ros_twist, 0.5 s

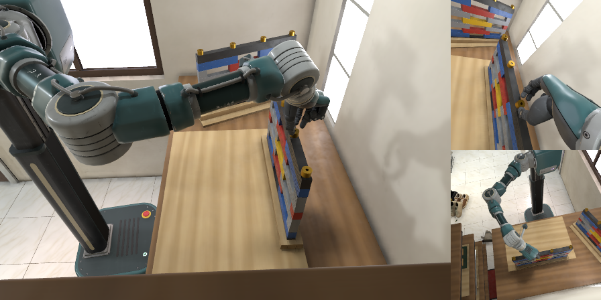R 658 -308 311, 0 0 -100, 74 67 0, 22, tips 15 30 123, 24 66 125, 6 67 124, -10 40 65, -21 39 59. Base. Camera 417 -797 743, 11 71 -70, 99 -17 -2

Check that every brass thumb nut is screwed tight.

twist: {linear: {x: 0.001, y: -0.001, z: -0.027}, angular: {x: 0.00, y: -0.01, z: -0.27}}
gripper: {position: 0.026}
thumb: {thumb_x: 0.000, thumb_y: -0.004, thumb_z: -0.001}
index: {index_x: 0.000, index_y: 0.000, index_z: 0.000}
middle: {middle_x: 0.000, middle_y: 0.000, middle_z: 0.000}
ring: {ring_x: 0.000, ring_y: -0.002, ring_z: 0.001}
little: {little_x: 0.000, little_y: 0.000, little_z: 0.000}
cmd_vel: {linear: {x: 0.000, y: 0.000}, angular: {z: 0.000}}
